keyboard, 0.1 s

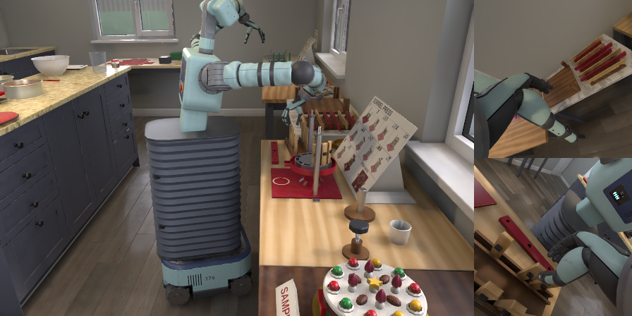R 236 499 1583, 0 100 -1, -100 0 -5, 30, tips 13 18 105, 17 60 105, 4 61 106. L 91 200 2124, 0 100 0, -98 0 -20, 81, tips 13 10 103, 18 -89 104, 3 -90 105. Base. Camera 629, -1 39 92, 100 2 0

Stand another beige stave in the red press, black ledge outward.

R> f1 x1 thumb 0 2 0 index 0 -1 0 middle 0 -2 0
